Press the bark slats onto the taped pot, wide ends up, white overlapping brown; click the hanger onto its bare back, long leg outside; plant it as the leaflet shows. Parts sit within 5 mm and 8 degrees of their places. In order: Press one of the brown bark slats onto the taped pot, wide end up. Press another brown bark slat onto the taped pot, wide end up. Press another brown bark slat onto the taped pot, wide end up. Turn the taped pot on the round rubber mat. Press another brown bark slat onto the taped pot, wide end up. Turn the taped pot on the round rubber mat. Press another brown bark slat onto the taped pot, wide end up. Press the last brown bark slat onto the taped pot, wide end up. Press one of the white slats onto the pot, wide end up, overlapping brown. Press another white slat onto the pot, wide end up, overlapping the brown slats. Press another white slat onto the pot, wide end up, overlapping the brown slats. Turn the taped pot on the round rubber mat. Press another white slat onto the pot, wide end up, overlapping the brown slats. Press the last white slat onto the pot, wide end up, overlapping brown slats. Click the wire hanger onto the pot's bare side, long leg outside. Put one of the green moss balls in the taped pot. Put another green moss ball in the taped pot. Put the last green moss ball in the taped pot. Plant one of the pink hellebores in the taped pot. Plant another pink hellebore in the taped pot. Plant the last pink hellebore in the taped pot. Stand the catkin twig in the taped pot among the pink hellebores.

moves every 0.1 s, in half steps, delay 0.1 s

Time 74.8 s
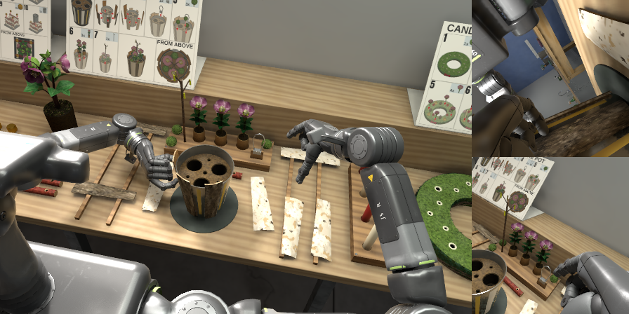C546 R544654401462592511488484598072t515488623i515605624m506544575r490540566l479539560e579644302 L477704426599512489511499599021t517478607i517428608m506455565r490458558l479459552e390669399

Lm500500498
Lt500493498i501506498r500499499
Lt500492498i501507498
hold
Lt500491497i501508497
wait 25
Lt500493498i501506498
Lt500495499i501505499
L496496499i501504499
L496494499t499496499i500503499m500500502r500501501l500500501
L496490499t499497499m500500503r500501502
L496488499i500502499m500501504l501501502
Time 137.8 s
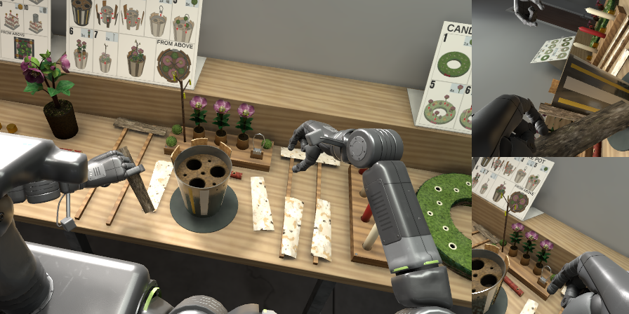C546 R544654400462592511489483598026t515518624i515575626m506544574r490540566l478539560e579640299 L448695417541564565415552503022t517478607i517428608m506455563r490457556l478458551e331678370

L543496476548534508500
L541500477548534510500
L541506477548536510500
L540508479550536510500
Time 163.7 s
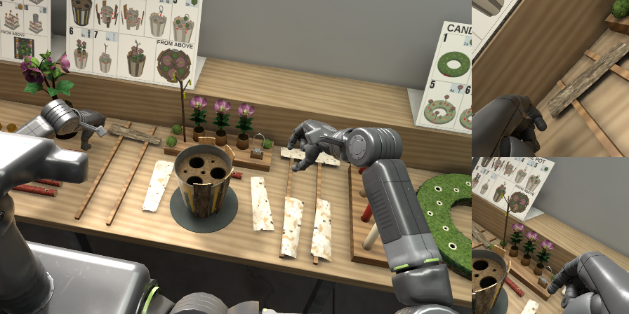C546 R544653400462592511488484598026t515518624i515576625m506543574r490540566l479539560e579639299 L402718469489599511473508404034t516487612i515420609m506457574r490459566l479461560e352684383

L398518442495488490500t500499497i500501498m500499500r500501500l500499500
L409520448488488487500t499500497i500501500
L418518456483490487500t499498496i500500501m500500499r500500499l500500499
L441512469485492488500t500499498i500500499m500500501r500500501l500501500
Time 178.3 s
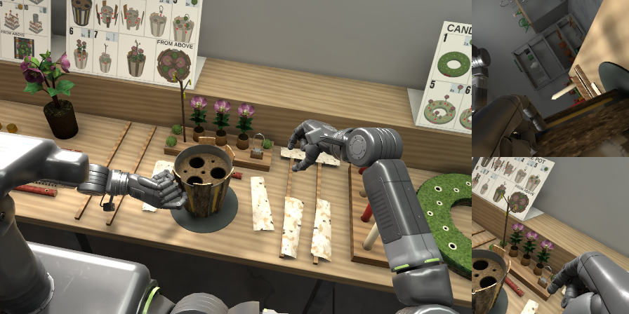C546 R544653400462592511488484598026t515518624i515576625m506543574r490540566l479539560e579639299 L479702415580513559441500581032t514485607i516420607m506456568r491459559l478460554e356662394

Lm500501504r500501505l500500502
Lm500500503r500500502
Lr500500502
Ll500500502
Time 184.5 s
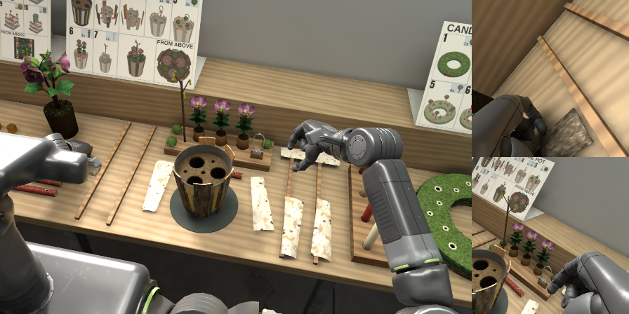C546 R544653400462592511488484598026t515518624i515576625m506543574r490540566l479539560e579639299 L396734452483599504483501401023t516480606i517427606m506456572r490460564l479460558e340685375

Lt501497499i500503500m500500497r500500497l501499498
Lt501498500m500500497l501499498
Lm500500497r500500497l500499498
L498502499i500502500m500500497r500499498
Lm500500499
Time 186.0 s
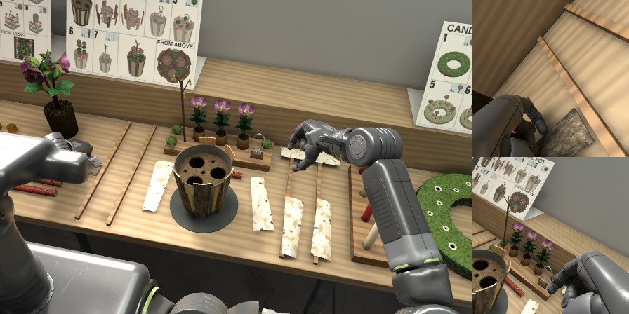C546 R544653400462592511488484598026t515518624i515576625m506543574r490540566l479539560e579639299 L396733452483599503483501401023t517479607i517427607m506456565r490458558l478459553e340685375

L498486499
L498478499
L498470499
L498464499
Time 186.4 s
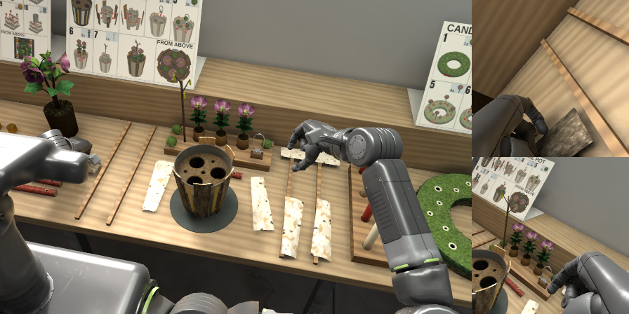C546 R544653400462592511488484598026t515518624i515576625m506543574r490540566l479539560e579639299 L396730452483598504483501401022t517479607i517427607m506456565r490458558l478459552e340684375

L498464499
L498470499e495484507
L498482499
hold
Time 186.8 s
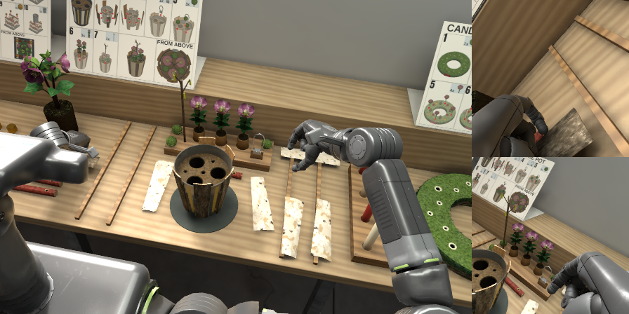C546 R544653400462592511488484598026t515518624i515576625m506543574r490540566l479539560e579639299 L396723452483598504483501401022t517479607i517427607m506456565r490458558l478459552e339682376

hold
hold
L506486496498502493500
L514474492499506487500
L524454488498514476500
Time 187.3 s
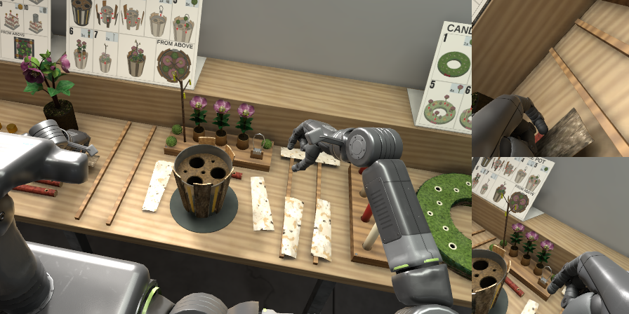C546 R544653400462592511488484598026t515518624i515576625m506543574r490540566l479539560e579639299 L397722452486599503482501402022t517479607i517427607m506456565r490458558l478459552e339681376

L532440482498520465500
L541426481496522456500t499496499
L546422479491524450500t499495499i500505498m500499500r499499499
L553424478488524446500i500506498m500499499l500499499
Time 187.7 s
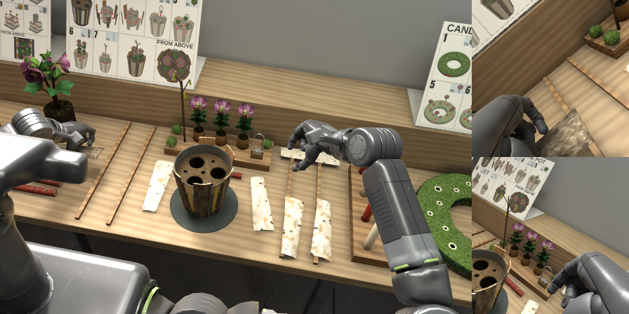C546 R543653400462592511488484598026t515518624i515576625m506543574r490540566l479539560e579639299 L406709449511599501470505405022t516479607i517427607m506456565r490458558l478459552e335678374

L555430478486522446500t500494499i501507498r500499498
L559438480482518446500t500493498i501508497m500500499
L561446480479516447500t500492498m500500499
L567456483475514448500
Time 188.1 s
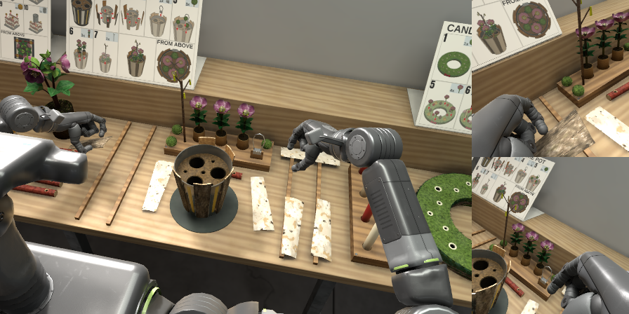C546 R543653400462592511488484598026t515518624i515576625m506543574r490540566l479539560e579639299 L419695444546588487459508409023t516479607i517428607m506455564r490457556l478458551e334678374

L570466486473512447500
L575476488472512449500t500493498i501507497
L581486490472512451500t500496499i501504498e555544512
L588498493469512452500m500500501r499500500e568548513
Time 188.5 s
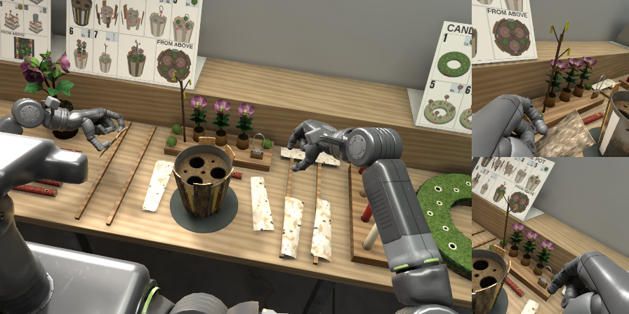C546 R543653400462592511488484598026t515518624i515576625m506543574r490540566l479539560e579639299 L435688441571563468454508412023t516479607i517428607m506455563r490457556l478458551e341685376

L594506495467510451500i501504499r500500501l501500501
L599516499467512453500r500501501
L602522502468512456500m500500501r500501501l501501501
L596528500470510461500
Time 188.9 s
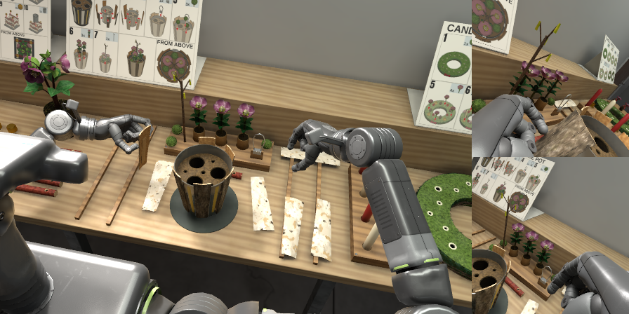C546 R544653400462592511488484598026t515518624i515576625m506543574r490540566l479539560e579639299 L454689440583527451448504415023t516479607i517428607m506455564r490458557l478458552e358695379

L587532497473508468500t501496499i500503500
L565530493483506478500t501496499i500503500
L543526489492504488500t502498500i500503501m500501510r500502509l500502507
L523518490t501498501
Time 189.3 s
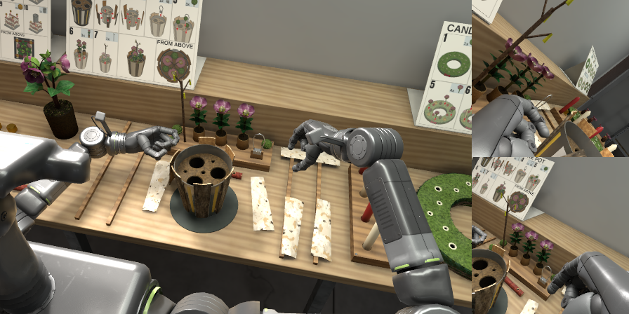C546 R544654400462592511489484598026t515518624i515576625m506543574r490540566l479539560e579639299 L471694439583502444444502417014t516473605i518433606m506455565r490458558l479459552e378703379

L512510492t501500500i500502500m500501507r500501506
Lt500500501i500500501m500500502r500500502
Lt500500499i500502500
Lt500500501i500499501
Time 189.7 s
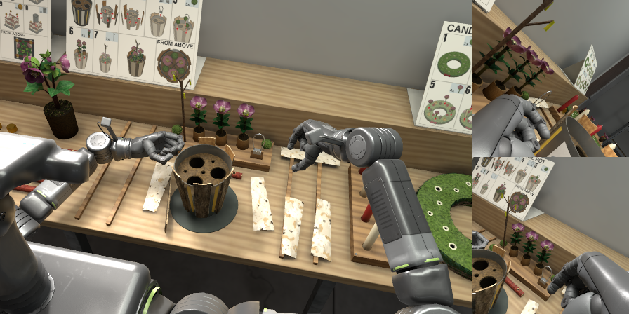C546 R544653400462592511488484598026t515518624i515576625m506543574r490540566l479539560e579639299 L474696438582501443443502418012t517473606i518434608m506457574r490460566l478461559e381704378

hold
Li500499500
hold
L496498500t499505500i499495500
L490498505t499510500i499489500
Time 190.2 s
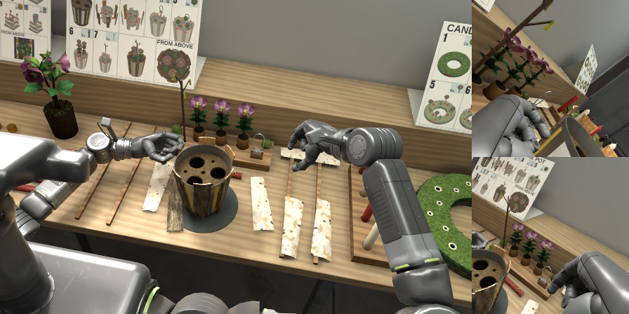C546 R544653400462592511488484598026t515518624i515576625m506543574r490540566l479539560e579639299 L474696438582502443443502418012t517472607i518434608m506457574r490460566l478461559e381704378

L481500506504502501500t498513503i498486503
L473506503511502506500t498510503
L469514492519504512500
L466522476530508518500
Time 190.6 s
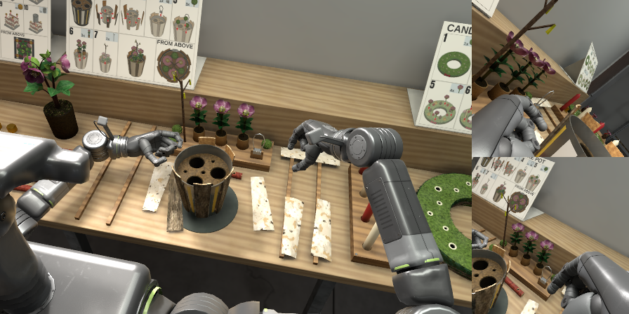C546 R544654400462592511488484598026t515518624i515576625m506543574r490540566l479539560e579639299 L470698439582506443443504418032t515485610i516420611m506457574r490460566l478461559e380703378

L466530461541510522500t500501500
L467534453548512525500
L467534447551512528500
L469530447551512528500
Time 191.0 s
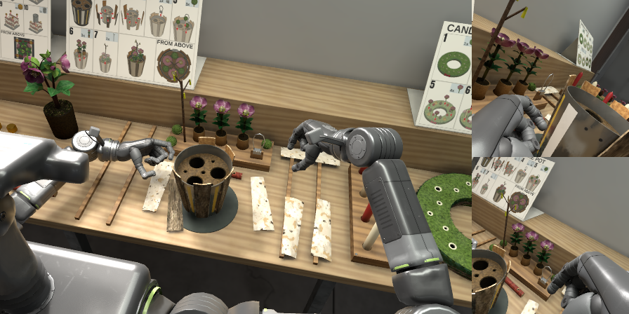C546 R544653400462592511488484598026t515518624i515576625m506543574r490540566l479539560e579639299 L463705431574536443435517426034t515487610i515419611m506457574r490460566l478461559e371704376

L469528447552512526500
L472522449553512524500
L475518452553512524500
L479514454553510524500
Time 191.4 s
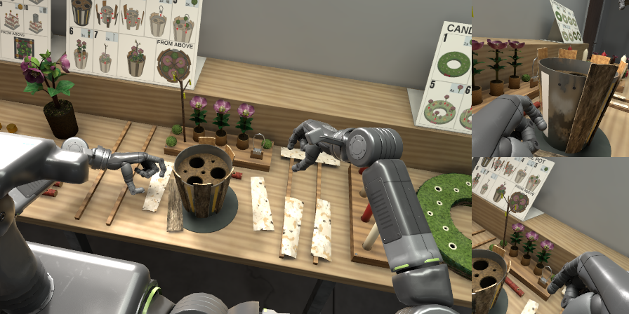C546 R544653400462592511488484598026t515518624i515576625m506543574r490540566l479539560e579639299 L457712421561567458426529439034t515487610i515419611m506457574r490460566l478461559e360704372

L482512457552510526500e453482489
L487510456552508526500
L494506459552508526500
L501508458552508526500
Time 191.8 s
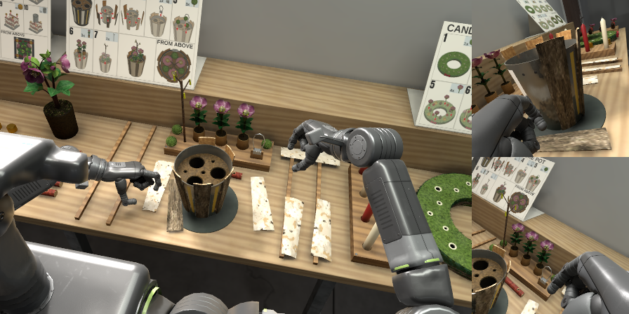C546 R544653400462592511488484598026t515518624i515576625m506543574r490540566l479539560e579639299 L454716413544588484417533456034t515487610i515419611m506457574r490460566l478461559e351701369

L511508461551510528500
L519510462551510530500
L531510465550508532500
L541512464547508533500
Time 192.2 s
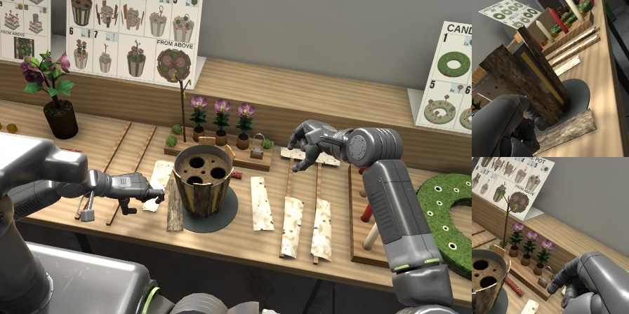C546 R544653400462592511488484598026t515518624i515576625m506543574r490540566l479539560e579639299 L456718407525596515408528473034t515487610i515419611m506457574r490460566l478461559e350700369

L551512466545508532500
L554512469542508531500
L549512474535506526500
L533508481524504520500
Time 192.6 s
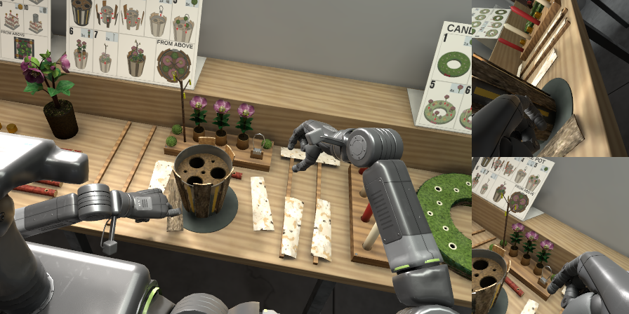C546 R544653400462592511488484598026t515518624i515576625m506543574r490540566l479539560e579639299 L466721401506590543402513485034t515487610i515419611m506457574r490460566l478461559e364705372

L519504490513504511500
L506500496505502504500
hold
L498500499500500500500
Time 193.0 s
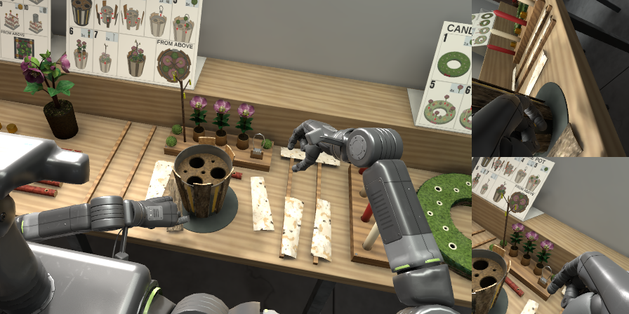C546 R544653400462592511488484598026t515518624i515576625m506543574r490540566l479539560e579638299 L469722399500586550401507488034t515487610i515419611m506457574r490460566l478461559e371706374

hold
hold
L501502503
L503506508
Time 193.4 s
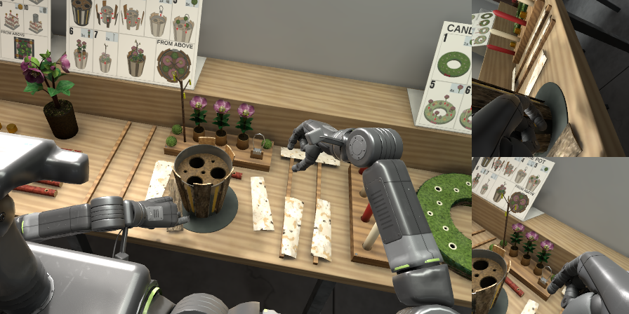C546 R544653400462592511488483598026t515518624i515576625m506543574r490540566l479539560e579638299 L469722399500586550401507488034t515487610i515419611m506457574r490460566l478461559e372706374

L508512512
L511518517
L513522518
L511524517500502500500
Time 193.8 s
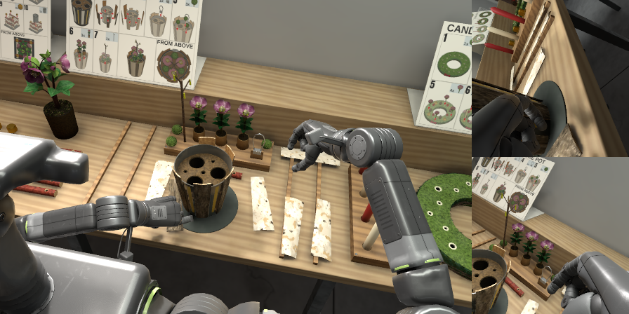C546 R544653400462592511488484598026t515518624i515576625m506543574r490540566l479539560e579639299 L471725402500586550401507488034t515487610i515419611m506457574r490460566l478461559e373706374

L508524512
L503522508
L503518503
L501516503
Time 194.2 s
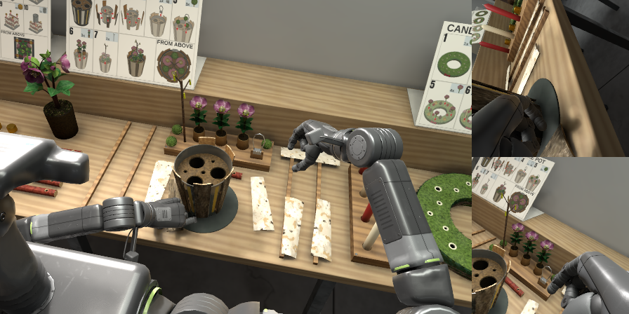C546 R544653400462592511488484598026t515518624i515576625m506543574r490540566l479539560e579639299 L473730404500587550401507488034t515487610i515419611m506457574r490460566l478461559e374707373

L499512502
L497508501t501497497i501503497
L497506501t500499500i500502500
L498506499t500495500i500505499m500500499r500500499l501500499
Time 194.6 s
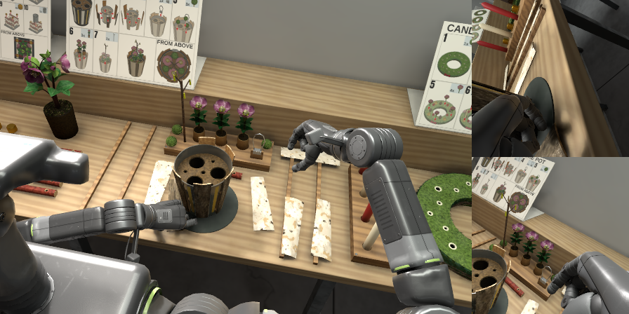C546 R544653400462592511488483598026t515518624i515576625m506543574r490540566l479539560e579638299 L474732405500586550401507488031t515485608i516421609m506457574r490460566l478461559e374708372

L498506499t501493499i501507498m500500497r500500497l501500497
L497508501t501491499i501508497
L497508501m500500497r500500497
Lt502503499i500498500m500500503r500500502l500500502
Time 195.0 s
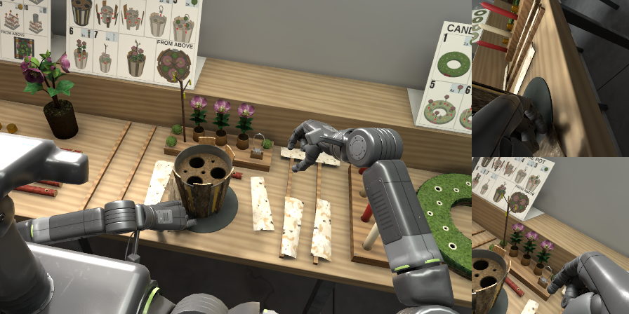C546 R544653400462592511488483598026t515518624i515576625m506543574r490540566l479539560e579638299 L474733405500586551401507489024t515480607i516426608m506456571r490460563l479461557e374708372

Lt502501499i500501500l500500503
Lt502498499i501505499m500500502r500499502l500500502
Lm500500497r500499498l500499499
Ll500500498
L496502499t501497499m500500497r500500497l501500497
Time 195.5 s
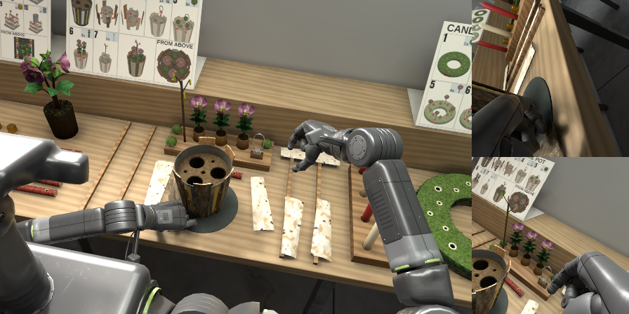C546 R544653400462592511488483598026t515518624i515576625m506543574r490540566l479539560e579639299 L474733405500586551401507488024t516481606i516426607m506456573r490460565l479461559e374708372

Lt501496499i501505499m500500497r500500497l501500498
L498500499t501495499i501506499m500500497l501499498
L498498499
Lt501494499i501508498m500500497r500499497l500499498
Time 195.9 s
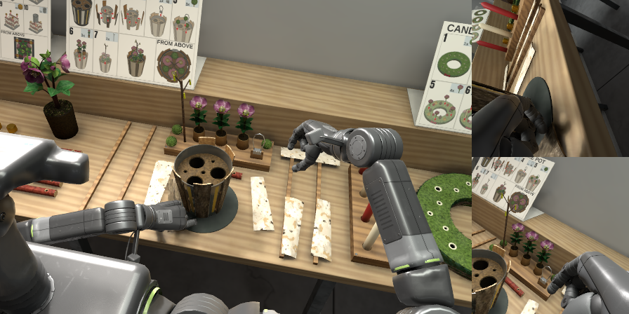C546 R544653400462592511488484598026t515518624i515576625m506543574r490540566l479539560e579639299 L474733405500586550401507488024t516480606i516426607m506456568r490459561l479460555e374708372

L498496499
Lt500495499i501506498m500500497l500500498
L497494501t500497499i501504499m500499498r499499498l500499498
hold
L497494497m500499500
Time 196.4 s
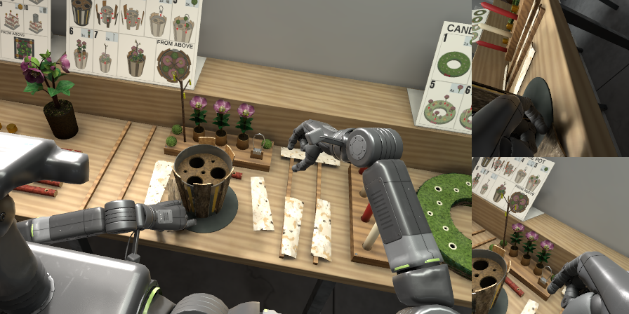C546 R544653400462592511488484598026t515518624i515576625m506543574r490540566l479539560e579639299 L474732405500587550401507488024t516481607i517427608m506456565r490458558l479460553e374708372

L497496492
L497496486
L497496480
L496496471
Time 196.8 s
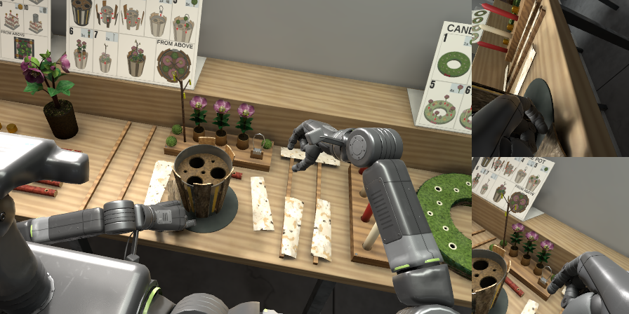C546 R544653400462592511488484598026t515518624i515576625m506543574r490540566l479539560e579638299 L473732403500586550401507488025t516481607i517427608m506455565r490458557l478459552e374708372

L496498466
L495500462
L496500460
L496500460
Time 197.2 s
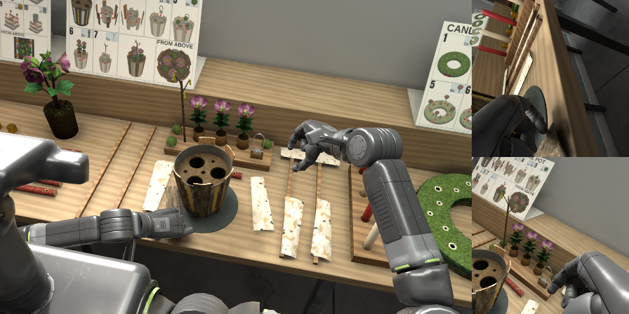C546 R544653400462592511488484598026t515518624i515576625m506543574r490540566l479539560e579638299 L473731397500586550401507488025t516481607i517427608m506455565r490458557l478459552e373710369

L495500462
L495502464
L496502466
L497504473
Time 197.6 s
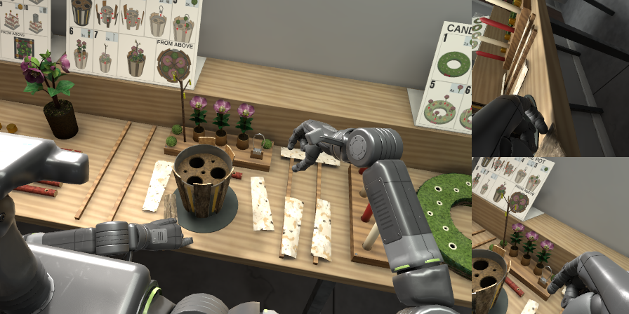C546 R544653400462592511488483598026t515518624i515576625m506543574r490540566l479539560e579638299 L472732389500586550401507489025t516481607i517427608m506455565r490458557l478459552e373713366

L497504480
L497502486
L497502490
hold
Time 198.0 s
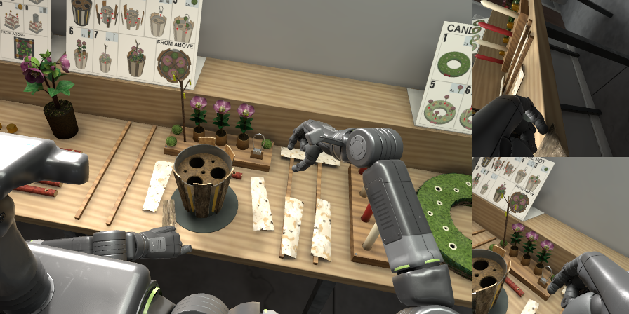C546 R544653400462592511488483598026t515518624i515576625m506543574r490540566l479539560e579638299 L472733384500586550401507488024t516481607i517427608m506455565r490458557l478459552e373714363

hold
hold
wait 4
L497498501t500499499i500502499
L497496501t500500501i500501500
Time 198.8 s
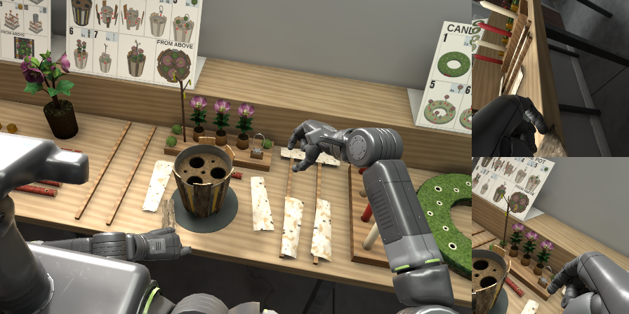C546 R544653400462592511488483598026t515518624i515576625m506543574r490540566l479539560e579639299 L472733384500586550401507488024t516481607i517427608m506455565r490458557l478459552e373714363

Lt499501500i500499500
L499498502t498502501i500498500
Lt500503500i500497500
Lt500507506i499492505m500501504r500501504l500500502
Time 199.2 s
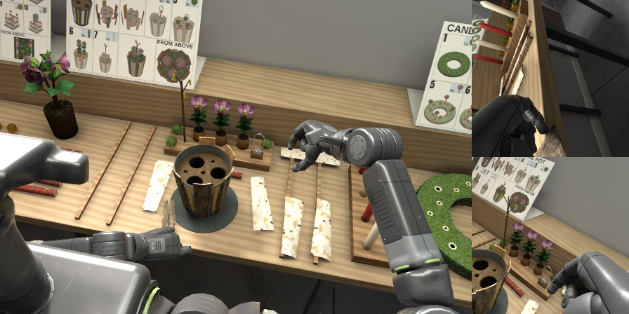C546 R544653400462592511488483598026t515518624i515576625m506543574r490540566l479539560e579639299 L472732384500586550401507488026t515481607i517426608m506455565r490458557l478459552e373714363

Lt500505504m500501507l500500503
Lm500501507l500501504
Lt500501500m500500505r500500502l501502505
Li499500500m500500503r500500502
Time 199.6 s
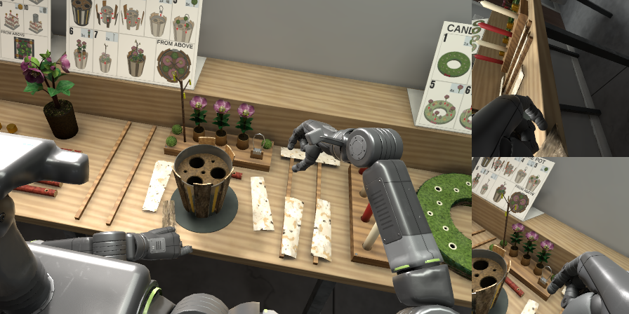C546 R544653400462592511488483598026t515518624i515576625m506543574r490540566l479539560e579639299 L472732384500586550401507488035t515487611i516418612m506457571r490459561l478459555e373714363

Lr500500502
L497498501r500500502l500500502
L497496501m500500501r500500502l500500501
L497494501r500500502
L498488499
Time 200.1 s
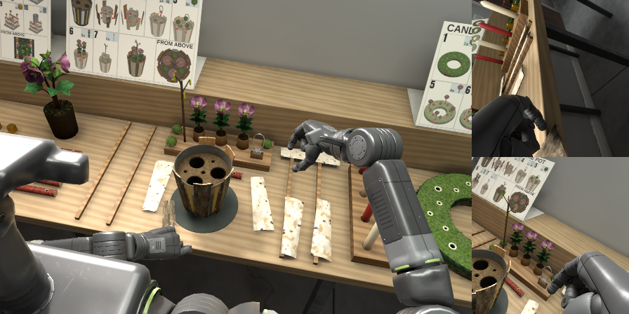C546 R544653400462592511488483598026t515518624i515576625m506543574r490540566l479539560e579639299 L472732384500586550401507488035t515488611i515418612m506457574r490459564l478461559e373714363

L497482501498500499500r500501501
L497476507496500500500t500498499i500501500r500501501
L498474516491500501500t500496500i501504500m500500499r500501500l501500499
L496476528484498502500t500498497i500502497m499500500r500500501l501500500
